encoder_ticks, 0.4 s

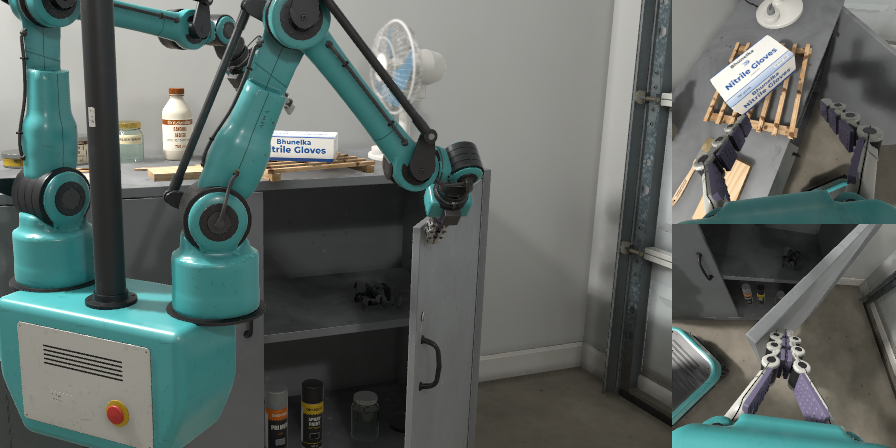R joints 51 23 140 45 84 -85, 471 -431 370, 60 37 -70, 53 -85 1, 0. L joints -13 2 99 0 45 0, 632 36 599, 69 -16 -71, -23 -97 0, 99. Torso joints 11. Camera -1092 -904 777, 89 40 -23, 41 -91 2
2624,2310,3640,2560,3009,1080,0,1898,2071,3169,2047,2557,2047,99,11

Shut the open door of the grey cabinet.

2494,2214,3695,2546,2933,1164,0,1897,2071,3169,2047,2557,2046,99,11
